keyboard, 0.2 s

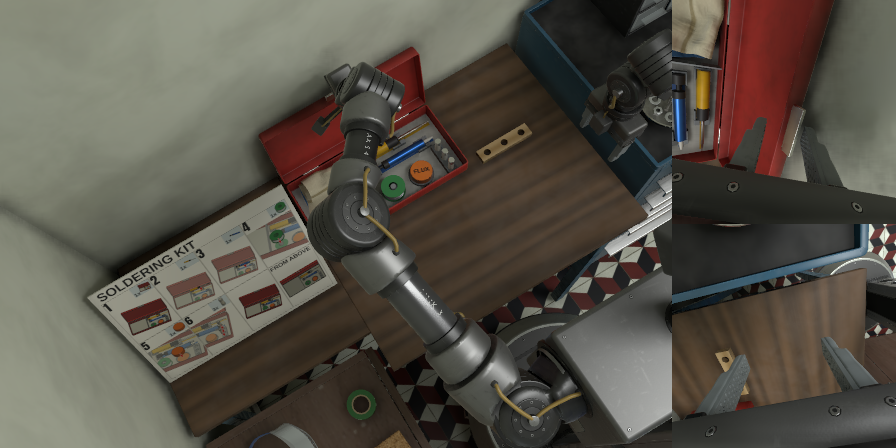R 369 1275 605, -6 100 -3, 50 0 -87, 80. L -144 1197 693, -27 84 47, -42 -54 73, 39. Base. Camera 1428, -12 94 33, 99 13 0

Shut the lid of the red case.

L> d8 f6 s14
